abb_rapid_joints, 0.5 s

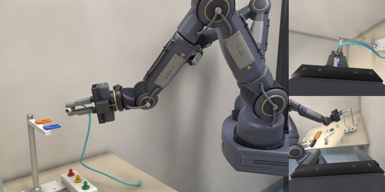R joints -9 -4 -10 124 49 58 94, 353 -78 375, 20 86 -47, 87 -37 -32, 110. L joints 22 29 5 112 8 -51 72, 609 402 285, 92 36 -16, -9 -19 -98, 15. Torso joints 540. Camera 180 1095 471, 28 -94 -19, -96 -28 -1
T_ROB_R: MoveAbsJ [-8.6,-4.1,-9.7,123.7,49.4,58.0,93.7], vmax, fine, tool0;
T_ROB_R: g_MoveTo 110.0;
T_ROB_L: MoveAbsJ [21.7,29.5,5.2,112.1,7.9,-50.8,71.9], vmax, fine, tool0;
T_ROB_L: g_MoveTo 14.9;
Set_torso [539.6];

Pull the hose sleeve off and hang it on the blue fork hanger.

T_ROB_L: MoveAbsJ [15.1,27.8,-1.1,112.1,13.0,-55.7,51.0], vmax, fine, tool0;
T_ROB_L: g_MoveTo 0.0;
